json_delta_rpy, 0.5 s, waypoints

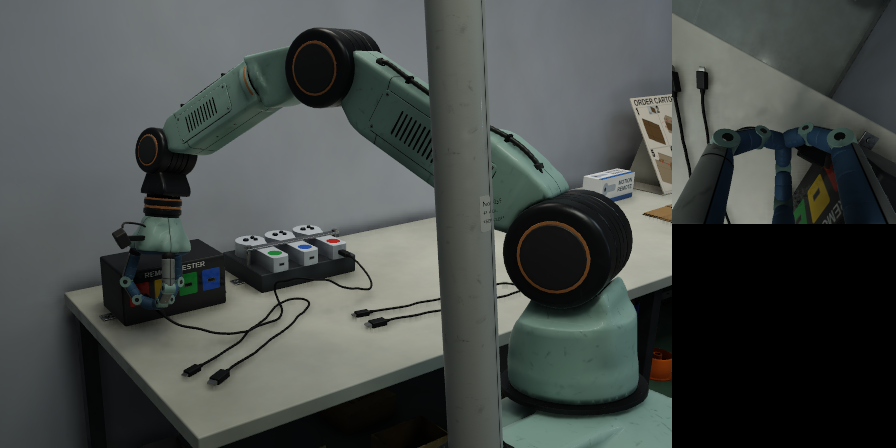R 532 280 52, -16 20 -97, 99 -3 -17, 0, tips 0 -5 133, 7 2 134, -6 2 133. Base. Camera -528 681 525, 78 -56 -29, -58 -82 1

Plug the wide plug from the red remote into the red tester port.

{"arm": {"position": {"x": 4.7, "y": 0.0, "z": 0.0}, "rotation": {"roll": 3.0, "pitch": 0.0, "yaw": 0.0}, "grip": 0.22, "thumb": {"thumb_x": 0.0, "thumb_y": 23.0, "thumb_z": -23.9}, "index": {"index_x": -31.0, "index_y": -15.8, "index_z": -39.7}, "middle": {"middle_x": 29.9, "middle_y": -16.0, "middle_z": -38.0}}, "base": {"forward": 0.3, "left": 0.0, "turn_left": 0.0}}
